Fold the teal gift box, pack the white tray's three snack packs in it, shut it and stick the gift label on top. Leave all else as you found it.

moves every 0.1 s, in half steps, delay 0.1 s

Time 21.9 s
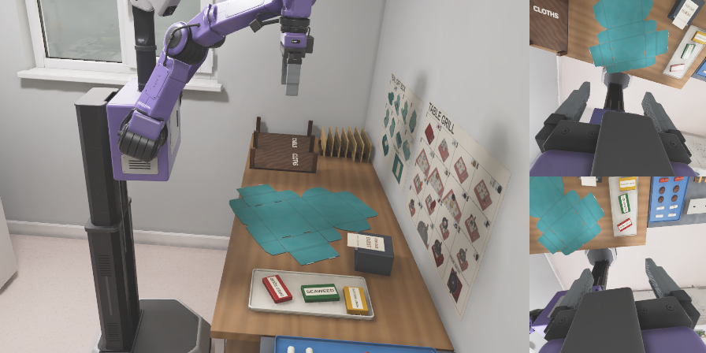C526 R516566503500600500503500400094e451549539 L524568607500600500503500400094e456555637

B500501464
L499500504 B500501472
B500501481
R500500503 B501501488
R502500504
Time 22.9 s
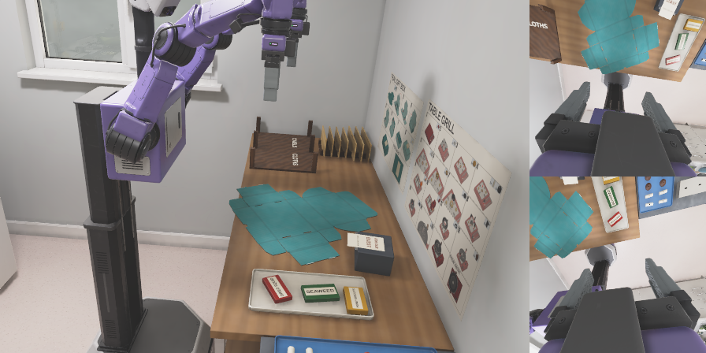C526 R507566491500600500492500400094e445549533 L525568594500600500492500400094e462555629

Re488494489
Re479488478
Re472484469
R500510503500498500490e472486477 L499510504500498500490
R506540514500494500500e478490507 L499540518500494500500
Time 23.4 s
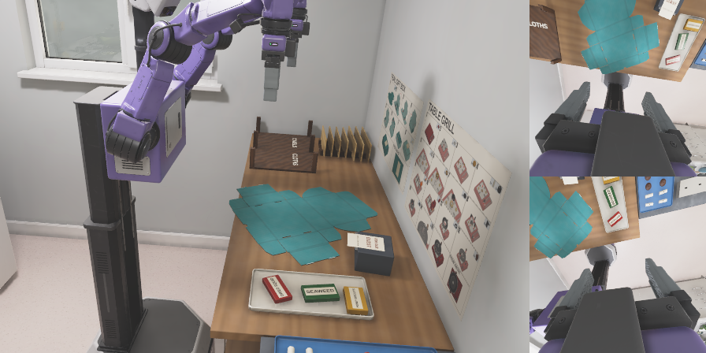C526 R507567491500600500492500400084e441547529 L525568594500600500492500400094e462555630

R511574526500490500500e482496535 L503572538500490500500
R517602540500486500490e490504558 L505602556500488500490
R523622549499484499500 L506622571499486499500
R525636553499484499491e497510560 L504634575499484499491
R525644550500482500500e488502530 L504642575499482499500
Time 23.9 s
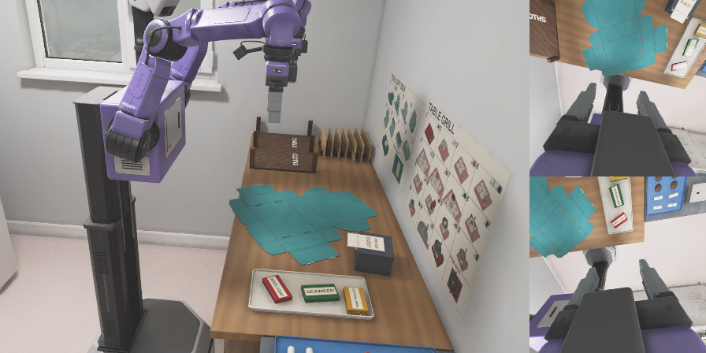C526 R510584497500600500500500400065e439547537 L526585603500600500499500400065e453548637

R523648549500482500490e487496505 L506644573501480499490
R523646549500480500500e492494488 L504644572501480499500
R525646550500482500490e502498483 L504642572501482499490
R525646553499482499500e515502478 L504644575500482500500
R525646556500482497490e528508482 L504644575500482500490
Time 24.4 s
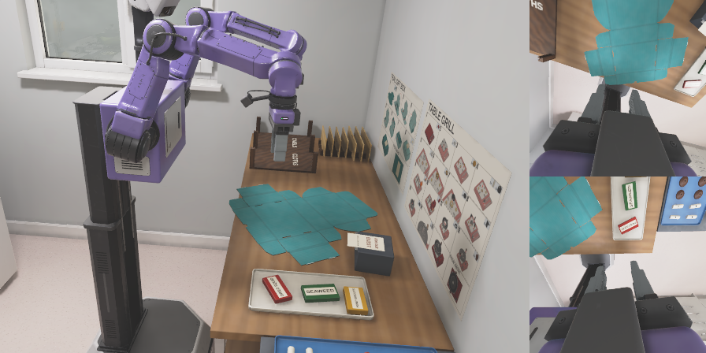C526 R515614507499600500513500401045e438547539 L527614618500600500513500401045e449546645

R525646556500480497500e539512479 L504644575500480500500
R526644554501480499490 L504642575500482500491
R525646553501482499500e560528485 L506642573500482500500
R526646551501482499491e567536483 L506644573501482499490
R526646554501482499500 L504644575501480499500
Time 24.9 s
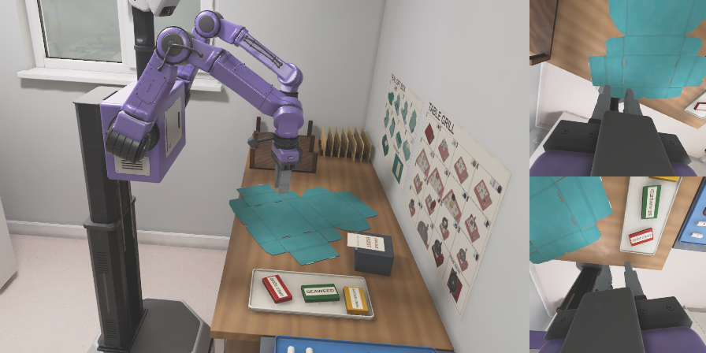C526 R520647519500600500527500404016e449551535 L528647635499600500527500404016e458550649

R526646554501482499492 L504644575501480499492
R526646554501482499500 L506642573500480497500
R523648549500482500494 L504646569499482499494
R521650542500486500500 L505650559500484500500
R515654531500490497500e576586494 L505654545501488499500
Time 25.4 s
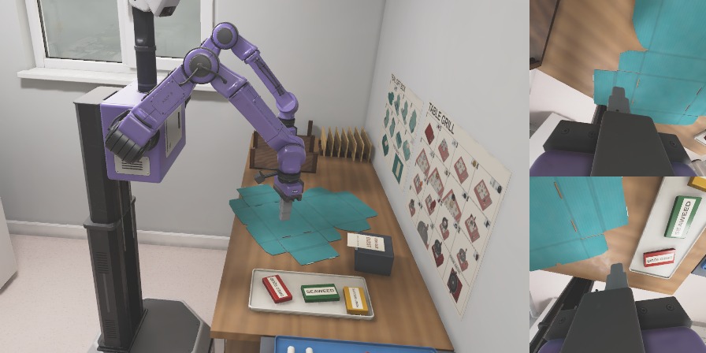C526 R525674529499600500539500408000e462561535 L529674648500600500538500408000e469558652

R511656518 L502658527
R505630507 L500632511
R501582501501500499500 L499584501
L501536499
hold
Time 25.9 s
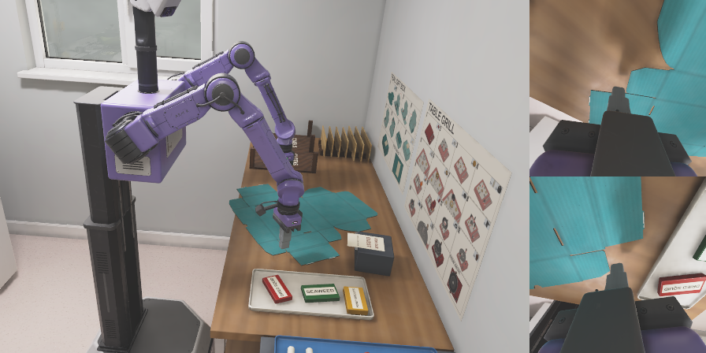C526 R527700532500600500542500409000e475578534 L530700653500600500542501409000e483574654

hold
R500500500
R503504500 L501504499
R504524501 L503522500
R504542504 L500540500
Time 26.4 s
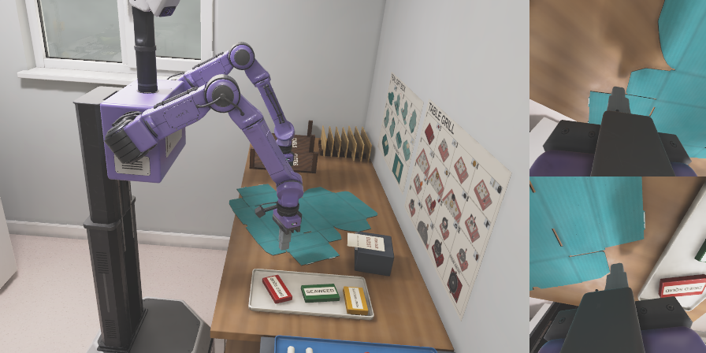C526 R527701532500600500542500409000e476579534 L530701653500600500542500409000e484575653

R502550507 L499546499
R503542508 L498542496
R505530510 L497530492
R503520511 L497520489
R505512515 L494512483
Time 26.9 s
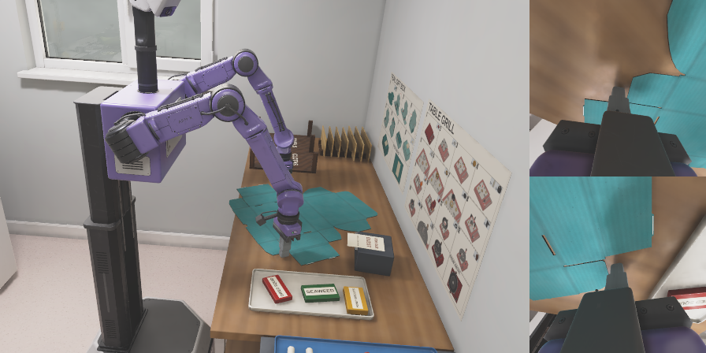C526 R528709533500600500542500409000e479585534 L529709652500600500542500409000e487580653

R505508518 L492508482
R501504517500504500500 L498504487500502500500
R493502513500508500500 L511502497500506500500
R479500514500514500500 L527500506500512500500
R467500518500518500500e492484509 L539500511499518501500
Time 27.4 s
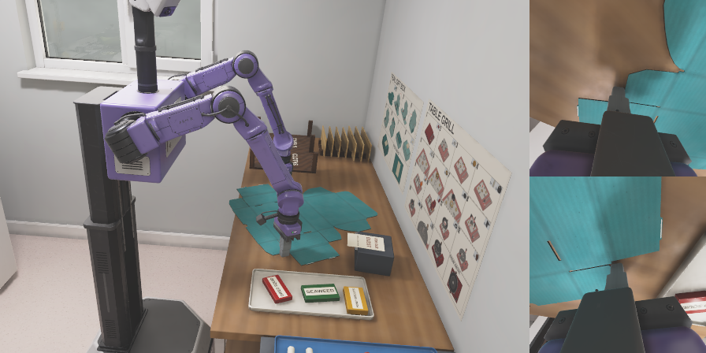C526 R527710536500600500539500408000e479587537 L530710650500600500539500408000e488582651

R454500526500524500500e489478509 L553500513499526501500
R446500532500530500500e486474509 L563500514500530500500
R439500539500534500500e485474513 L571498514500534500500
R435500544500536500500e485476516 L576498513500536500500
R435500549501536501500e484478520 L577500508499538499500
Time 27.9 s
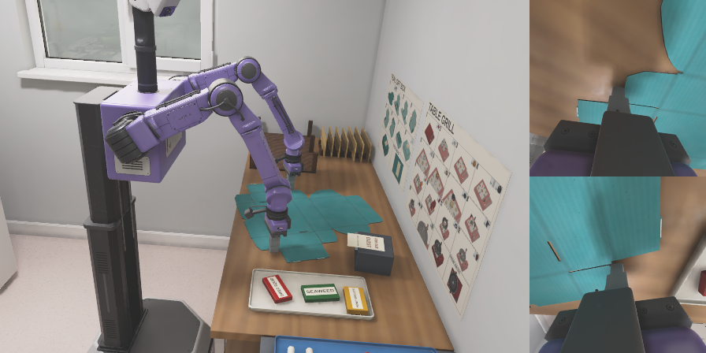C526 R518710542500600499522499402000e477583539 L541710652500600500522501403000e490587655

R440500551501536501500e484482523 L572500504499536499500
R447500549500532500500e484484523 L564500502499532499500
R455500543500528500500e487488520 L554498501500528500500
R466500534500522500500e492492514 L540500498500522500500
R477500522501516501500 L527500498501516499500
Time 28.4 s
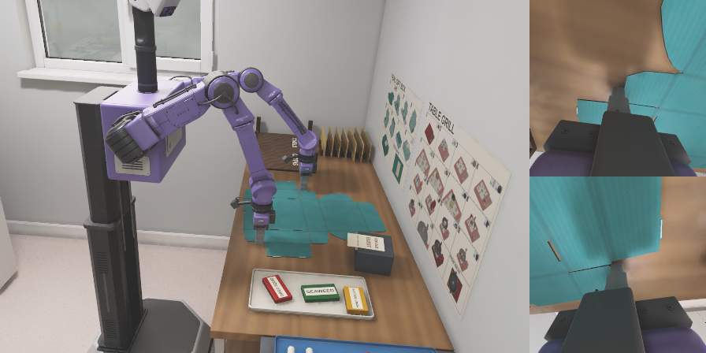C526 R506710551500600499498499400000e473578544 L555710653499600500498500400000e493599658

R488500513 L515500498
hold
hold
hold
hold
R497498497 L503498503
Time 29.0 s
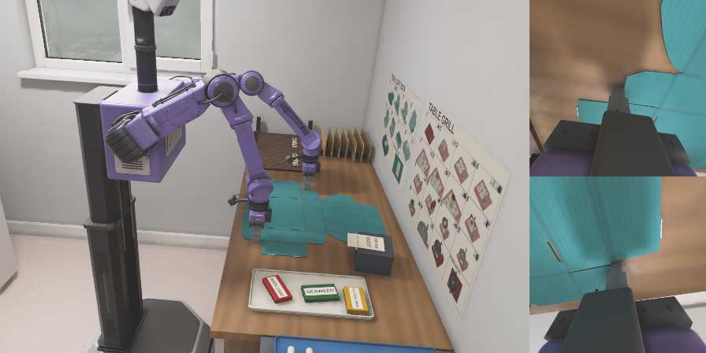C526 R505710553500600500494500400000e473578545 L557710653500600501494501400000e494600657

R497490492 L505490507
R513468482500500497500 L505470515
R540446477 L504450520499500499500
R577450479500500494500 L501448520498498487500
R608466483500498492500 L499458513498496476500
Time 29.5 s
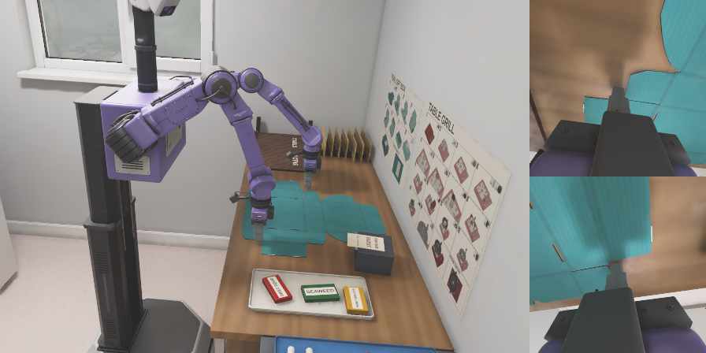C526 R508705551501600500494500400000e472575543 L558705656501600500494500400000e493598659

R627486489500498492500 L497476506499496477500
R636494492498498490500
R638496492498498490500 L499496501500498494500
R637496493500498489500 L500500500
R637496493500498489500
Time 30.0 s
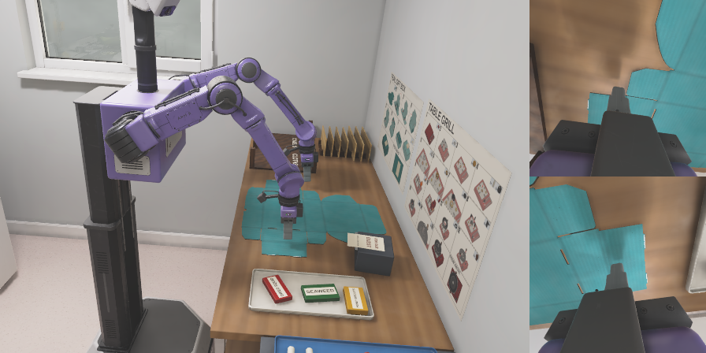C526 R534702548506600499495499400000e476581539 L558701657512599500496500400000e490589661

R630496495500498489500
R595498495
hold
hold
hold
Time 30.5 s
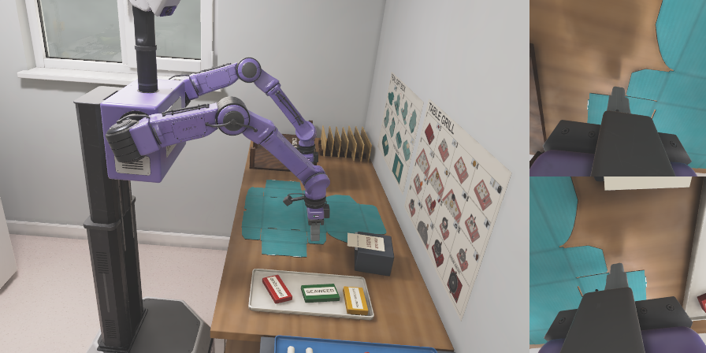C526 R554701547511599499496499400000e482595537 L558701657512599500497500400000e490589661

R500498500
hold
R500510503 L500512500
R499530507501502499500 L500532500
R496544510 L498544496
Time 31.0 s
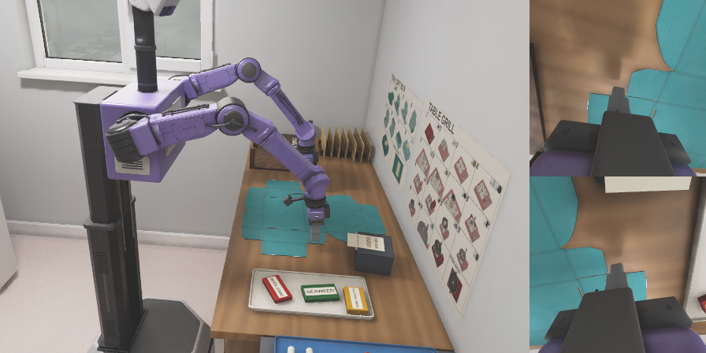C526 R554702547512599499496500400000e482595537 L558702657512599499497500400000e490589661

R498544511 L498546493
R500534511 L500534489
R501524514 L499524486
R501516517 L499516483
R498510520 L499510480
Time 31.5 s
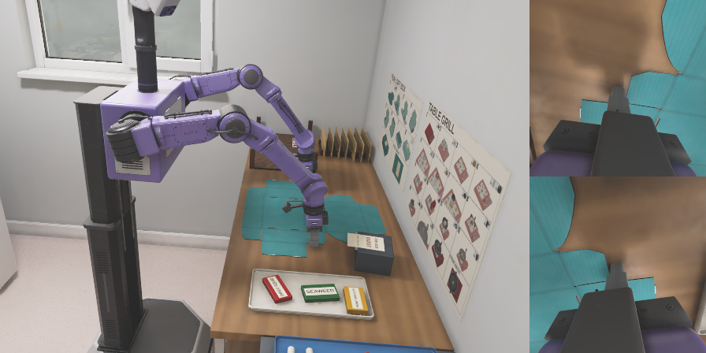C526 R554709550512599499495500400000e483601538 L558709655512599500497500400000e492595659

R501502517e500506500 L499506483
R499494513e500496494
R500482508503500500500e501486484
R502468510506500500500e498474485
R501458514511498500500e498466479
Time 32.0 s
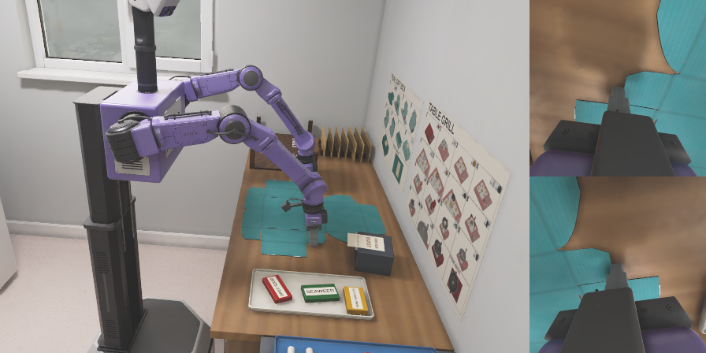C526 R554708551513599499496500400000e483601537 L558710653512599500497501400000e493595657

R502450521520498499500e496460472
R501444534528496499500e496458461
R502442548533496500500
R503448565533496500500
R503458582530496500500
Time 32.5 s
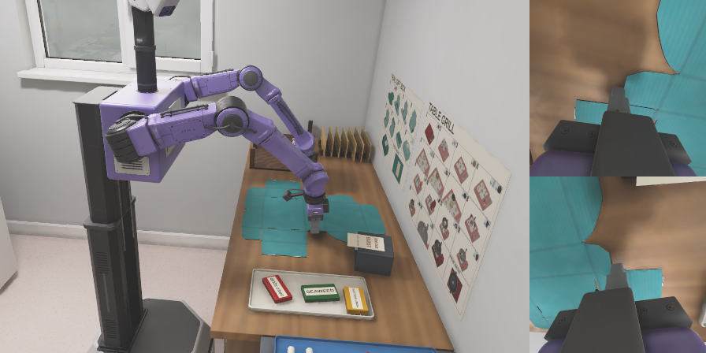C526 R554698556513598514498514401000e482594532 L558710653513599500497501400000e493595657

R504480590523498499500
R504504596
R506522590
R505534583
R503544571
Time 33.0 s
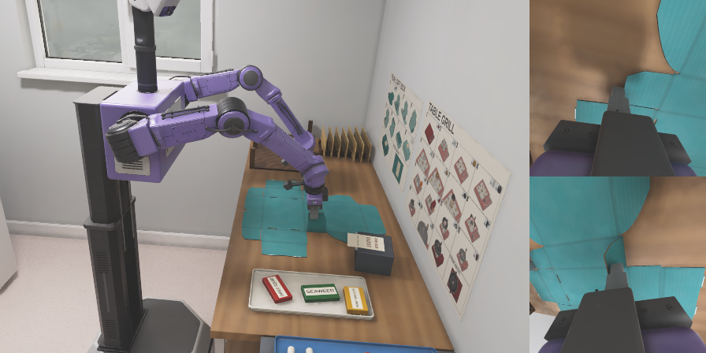C526 R555697576513596525499525403000e483598536 L558710653512599500497500400000e493595657

R501548555
R502546540
R501540525
R501532514 L500504494
R500524508 L501504490
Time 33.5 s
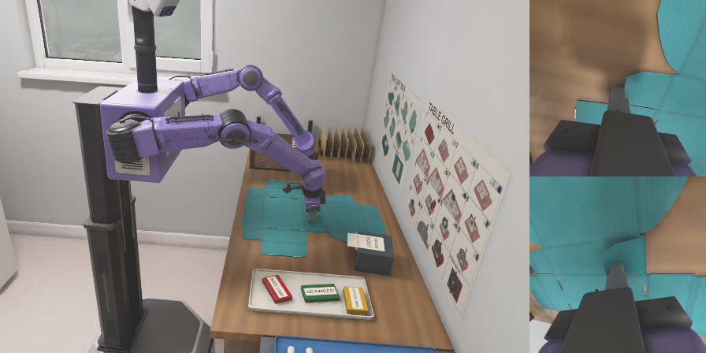C526 R555705584513596525499526403000e483606541 L558710653512599500497500400000e493595657

R502518504 L500500489
R501516501 L500492489
L500482492497502500500
R500512500 L501468490494502500500
L501458487489502500500
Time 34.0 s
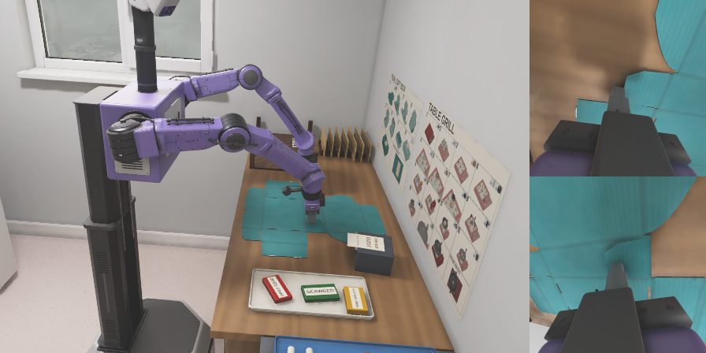C526 R555707585513596526499526403000e483610542 L558708652512599499496500400000e492594657

L501450479483502501500
L500444467475504501500
L500444453469504501500e478480559
L500450438468504503500
L500460421472504501500
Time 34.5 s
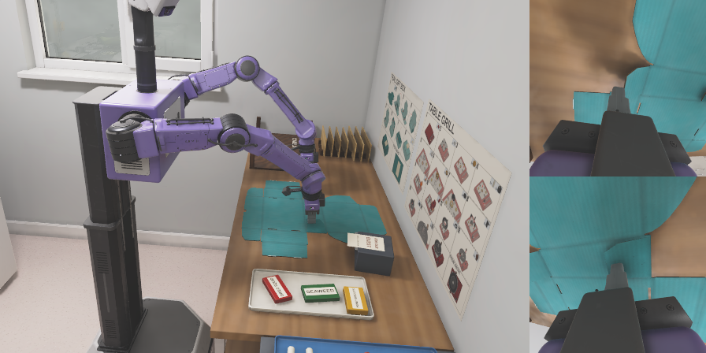C526 R555707585514596525499526403000e483610542 L557698647512598486494486401000e489589664

L501482408477502501500
L500502405
L501522408
L498538417
L499548428
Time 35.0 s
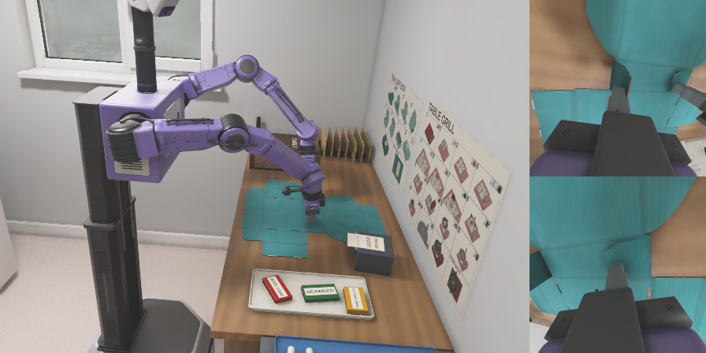C526 R555707585513596526499526403000e483610542 L557697627511596474493475404000e490590661

L499554445
L500550462
L500542476
L501532487
L502524491
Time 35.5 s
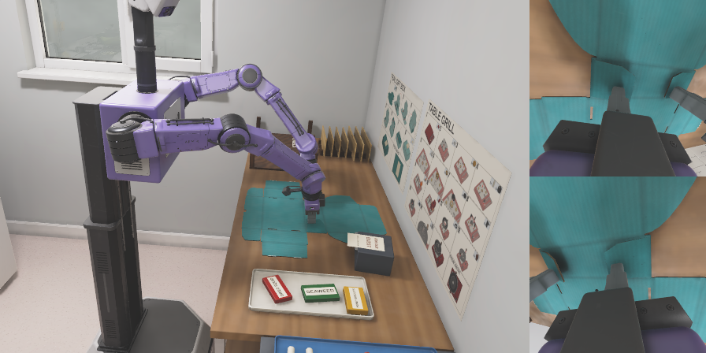C526 R555707585513596526499526403000e483610542 L556706619511596474493474404000e493596656

L501518496
hold
hold
hold
R487464488 L491460516
R472422474 L476418532
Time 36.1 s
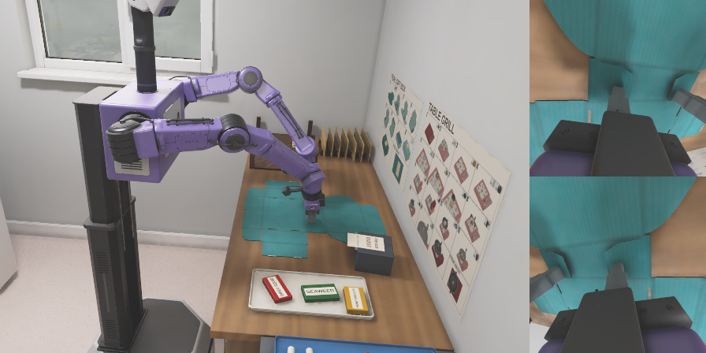C526 R555707585514596526499526403000e483610542 L556707619511596474493474404000e493597655

R447390454497500503500 L453390557503500503500
R421392441493500505500 L426396571507500504500
R395430425488500508500 L403432585512500508500
R382472416483500512500 L389472594517500511500
R373504407481500515500 L381504600522500515500
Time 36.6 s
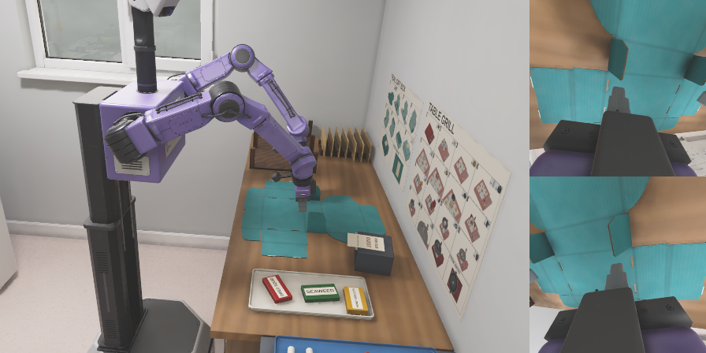C526 R540690573511597521498521402000e477581536 L542690633509597479494479402000e483576664

R372518406479502516500 L377518601522498515500
R366526409478502515500 L374528598523498513500
R365534413478502515500 L371534593522498512500
R365548425479500511500 L370548584522500509500
R374556436480500506500 L380556574520500505500
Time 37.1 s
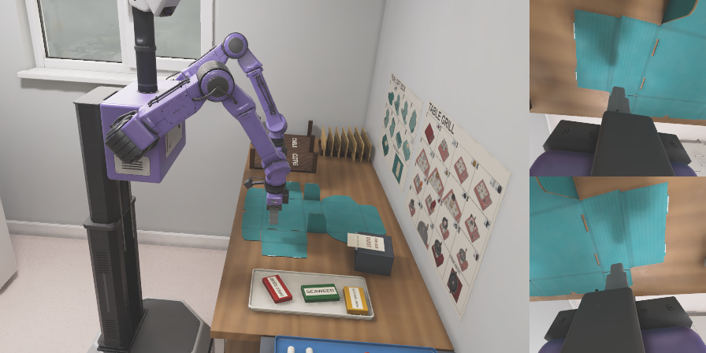C526 R516695557502600508496508400000e471571536 L519695651502600492496492400000e477568665

R410546455486500503500 L413546550
hold
R484508491
R494502497
hold
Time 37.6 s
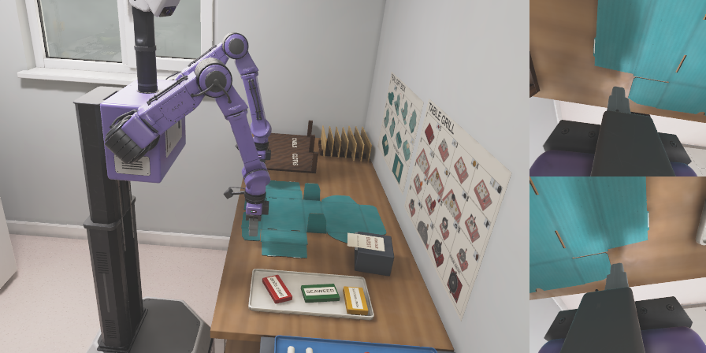C526 R502701550501600501495501400000e469570540 L506701659500600499496499400000e477567662

hold
R500520494499498501500 L498522493501500501500
R500540489 L496542483501498501500
R500548492 L496550480
R501542501 L501542482
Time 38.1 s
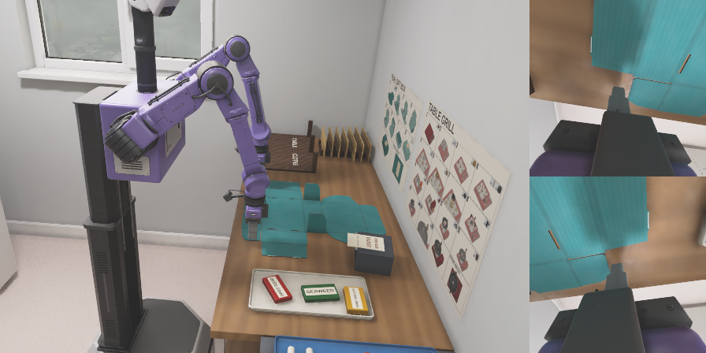C526 R502706549500600500496500400000e471574540 L505706657499600500497500400000e481571659

R502530510 L499528486
R498520514 L497520486
R499512518 L496512483
R499506518 L499508480
R501498514
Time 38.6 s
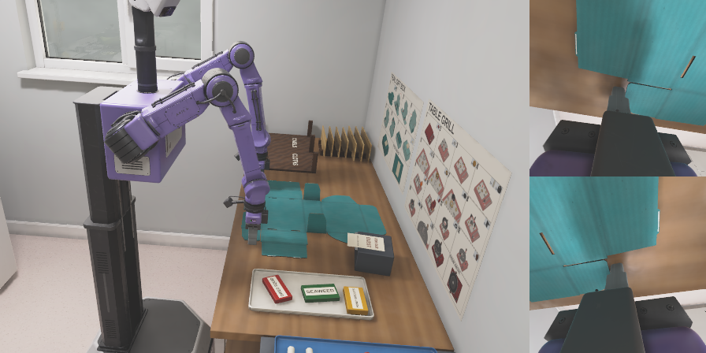C526 R502710551500600500496500400000e473577542 L505710654500600500497500400000e483574656

R500490508
R502476507503498500500 L501506493
R502464510507498501500
R501452517514500499500
R502446524523500499500
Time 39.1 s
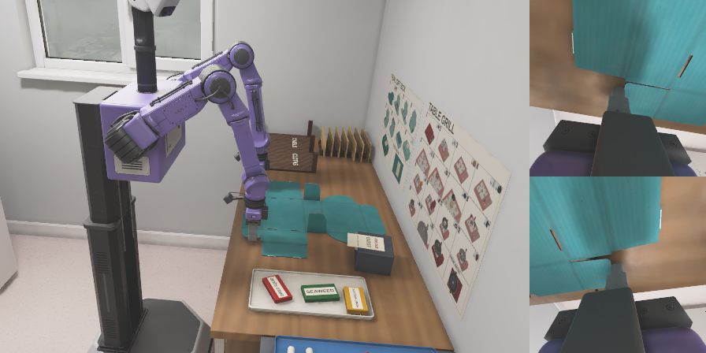C526 R502706552500600501497501400000e472575542 L505710654500600501497501400000e484574655

R503442538530500500500
R504444555534500499500
R504454572531500499500
R505470586527500500500
R504494596
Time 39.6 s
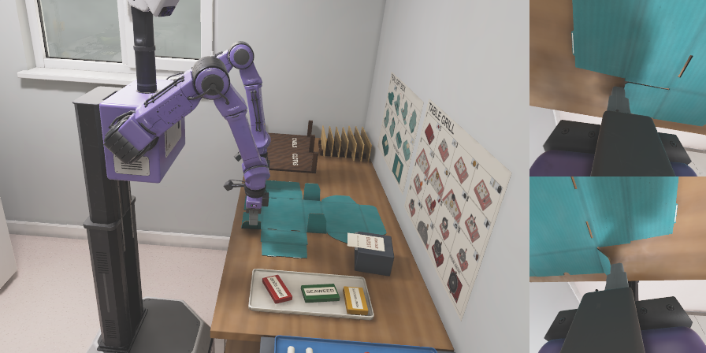C526 R502695561501598520496520402000e469568529 L505710654500600501497501400000e484575654

R505514595510500501500
R504528588
R503540576
R502546562
R502550545
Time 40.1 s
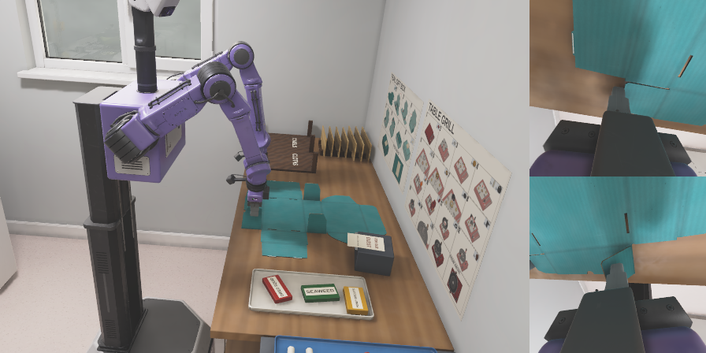C526 R503699579500597525496525403000e472572535 L505710653500600501497501400000e484574654

R501544531
R499536518
R502526510 L502504491
R502520504 L502504489
R501516501 L502498489
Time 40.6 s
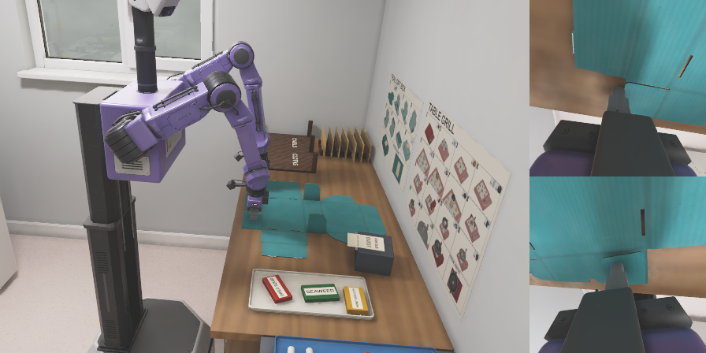C526 R503707585501597525496525403000e475580542 L505710653500600501497501400000e484574654

R501514501 L501490490
R500514500 L501476490497500500500
L501464487492500500500
L501454479483500501500
L502448472477500501500
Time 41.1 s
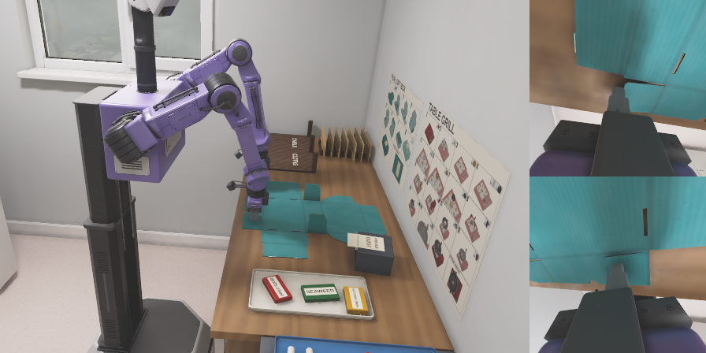C526 R503708585501597525497525403000e475581542 L505706652500600499497499400000e482572655

L501444457470500500500
L501444443466500501500
L500454424469502501500
L501470411473502502500
L499496401
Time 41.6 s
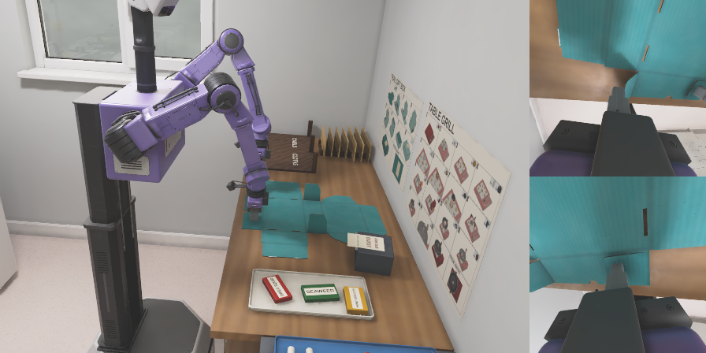C526 R503708585501597525497525403000e475581542 L505695643499598481497481402000e473566670

L500518405489500500500
L499532412
L500542421
L499550436
L501552452
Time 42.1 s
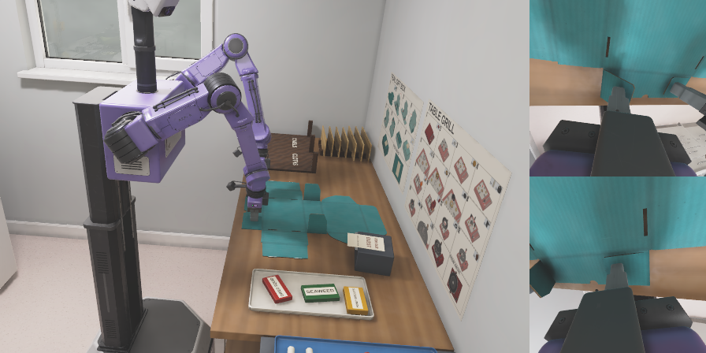C526 R503708585501597526497526403000e475581542 L504701623499597475497475403000e480571661

L500546470500500500500
L501536482
L501528490
L501520496
L501514499
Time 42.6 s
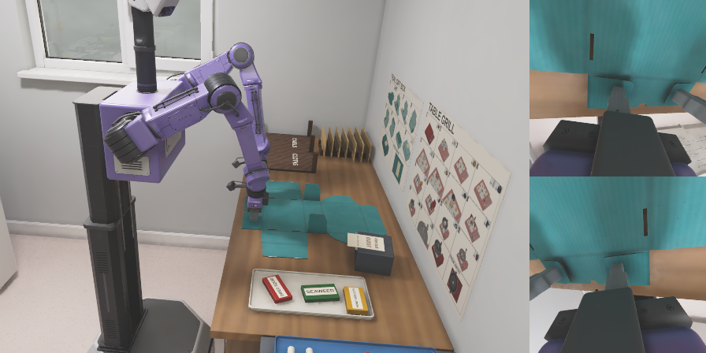C526 R503708585501597526497526403000e475581542 L504708619499597475497475403000e484576657

hold
hold
hold
R505464494501480493500 L509462508500520500500
R514420488504460487510 L513420518500540497510e457450547
R528388493505440480509 L515390528500560494508
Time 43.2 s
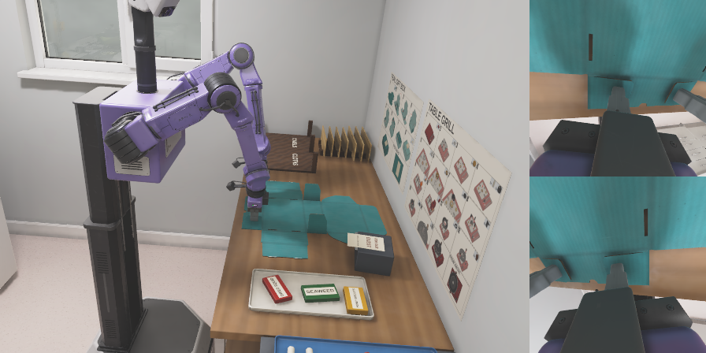C526 R503706584501597526502526403000e475581542 L505706620498597475492475404000e485576657

R534388507506430476524 L506394532501568493513
R545422531505424474500 L500424530502576491500
R559456551505422472519 L500456524502580491535
R571484568506422473500 L499482521501582493500
R577496576506422473519 L499494521501582493518
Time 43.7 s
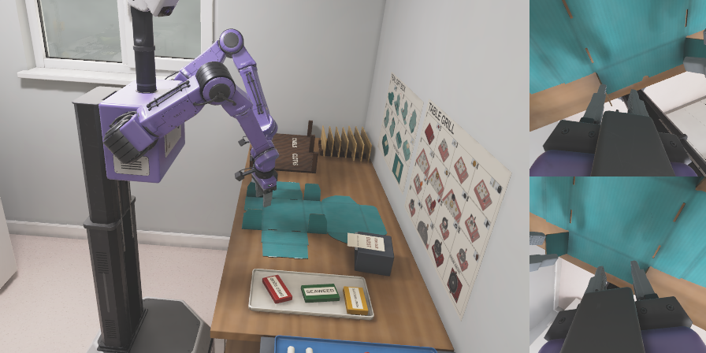C526 R512689589504595531552524418046e472572532 L506689625492597478446477419041e474567669

R575500578507420471500 L495498520501582493500
R570502578507420471517 L492498520502582491517
R564512575507420471500 L489500520502582491500
R558530573507424471512 L492500520502582491518
R541568568506426473500 L494502521501580493500e500518527
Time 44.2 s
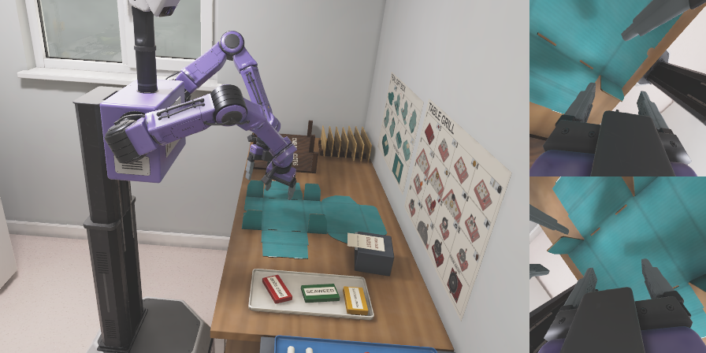C526 R528690606502593537594511466094e481591534 L504688630486598487407483468094e474570676

R525596561506434476500 L495500520501576493500e500518527
R509596544505454483500 L495500514501554496500e498514520
R502574524 L496500507500530497500e500506508
R499546507503492494500 Le500504503
R499530501
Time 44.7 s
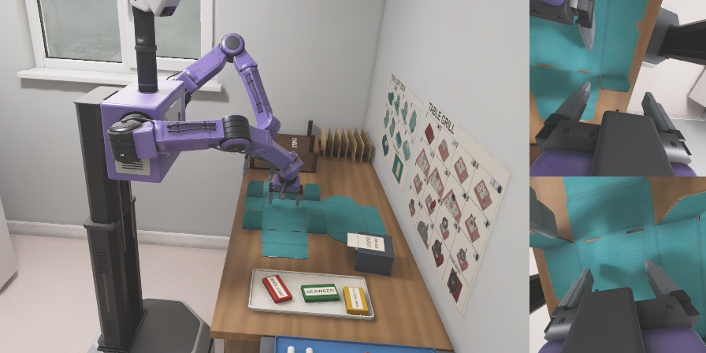C526 R531706614500592540600501497094e484610539 L504688632486599492401486503094e474573680

R499524499
R500522500
R500524500
R499528501
hold
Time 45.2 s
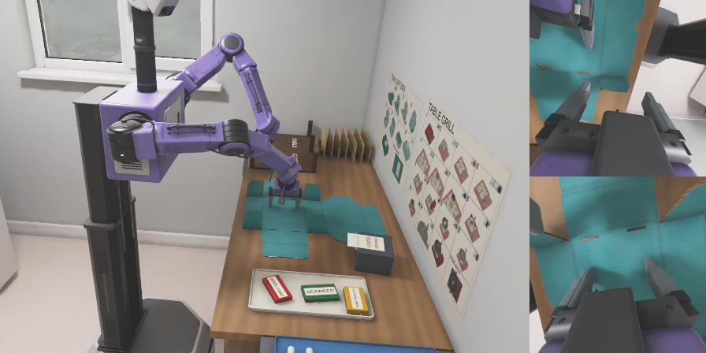C526 R531708614501591541600500497093e484612539 L503688632486599492401486503094e474573680

hold
R499528501
hold
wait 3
L509504502
L511504502
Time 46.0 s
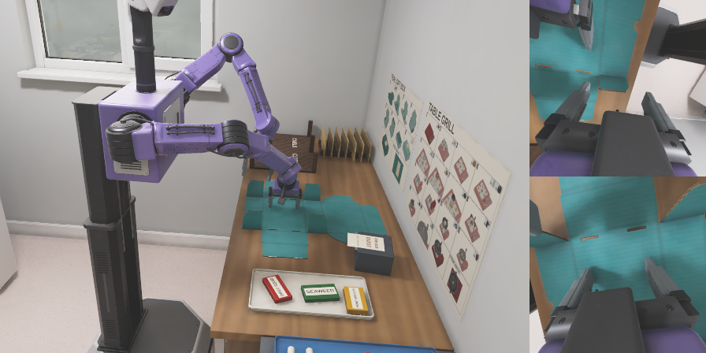C526 R531708614501591541600500497093e484613539 L503688632486599492401486503094e474573680

hold
hold
hold
hold
L506534500
L506562500
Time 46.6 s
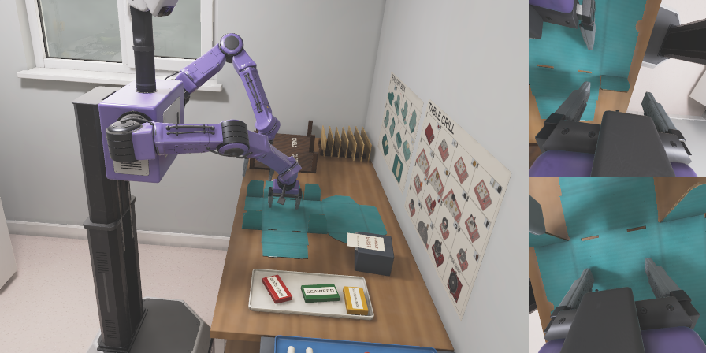C526 R531708614501591541600500497093e484613539 L504688632486599492401486503094e474573680

L504584498
L506582500
L506568500
L509550502
L513530501
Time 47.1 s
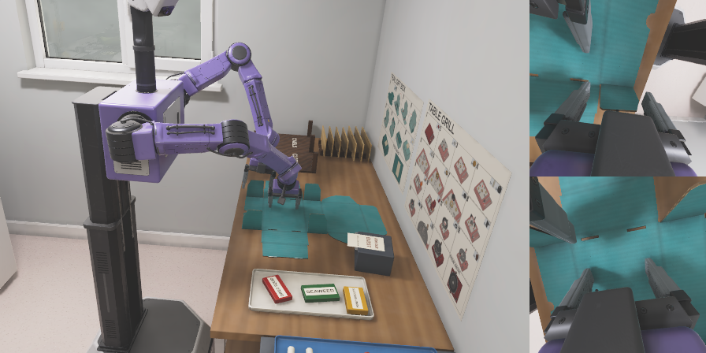C526 R531708614501591541600500497093e484613539 L504703632485599492401486503094e481580675

L517516502501500501500
L518502501502500510500
L521494501501500520500
L526486502500500530500
L530484500500500535500
